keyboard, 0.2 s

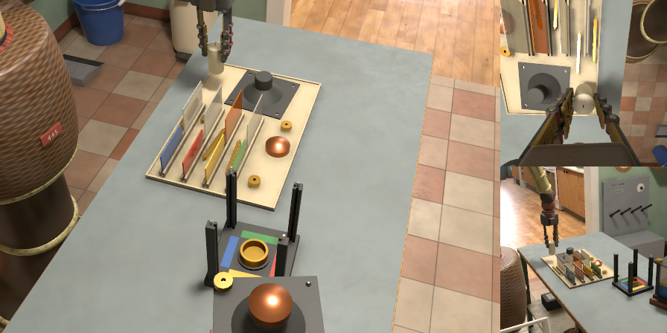R -68 754 1108, 2 100 1, -97 1 25, 37. Base. Camera 881, 2 72 69, 100 -2 0

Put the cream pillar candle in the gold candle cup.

> d6 r26 s37 x6
